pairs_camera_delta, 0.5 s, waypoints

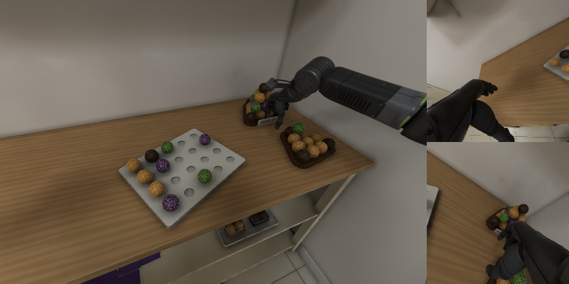R 213 -80 652, -2 77 64, -19 -63 75, 40, tips 15 9 125, 14 84 125, 7 43 74, -10 40 65, -22 39 59. L -346 92 201, -3 77 63, 68 48 -55, 96, tips 15 12 123, 21 -106 124, 4 -106 125, -13 -107 122, -28 -104 102. Base. Head -15 33. Camera 451, 3 -77 -63

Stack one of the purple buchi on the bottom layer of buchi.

R: position x=-192 y=+25 z=-6 rotation rx=+0.3 ry=-15.2 rz=-12.2 grip=+1 thumb thumb_x=+0 thumb_y=+0 thumb_z=+0 index index_x=+0 index_y=+0 index_z=+0 middle middle_x=+0 middle_y=+0 middle_z=+0 ring ring_x=+0 ring_y=+0 ring_z=+1 little little_x=+0 little_y=+0 little_z=+1 | L: position x=+0 y=+0 z=+0 | base forward=+0 left=+0 turn_left=+0.0 | head pan=-0.1 tilt=+0.0
